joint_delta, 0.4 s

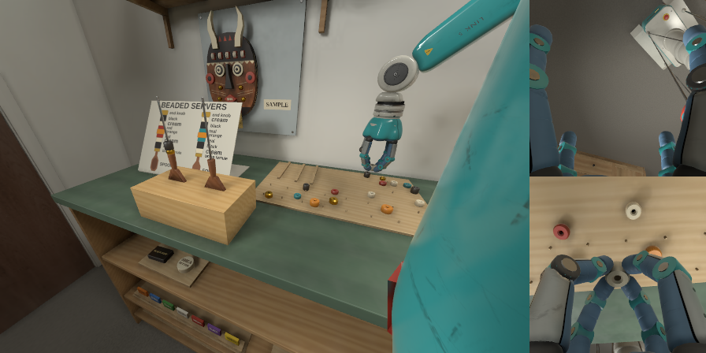R joints 61 123 -101 116 -80 49 31, 210 -596 919, -1 0 -100, -86 51 0, 14, tips 0 -15 123, 14 0 123, 0 13 123, -13 0 123. L joints 112 49 -67 78 -65 111 -30, 454 161 1274, 0 0 -100, 0 -100 0, 126, tips 0 73 123, 73 0 123, 0 -73 123, -73 0 123. Torso joints 477. Base. Head -49 26. Camera 137 -69 1102, 59 -68 -44, -75 -66 0

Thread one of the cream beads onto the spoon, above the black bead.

R552442625548489640572486t500510495i485500492m500484491r516500491 L500500500499500500500500 B500500500
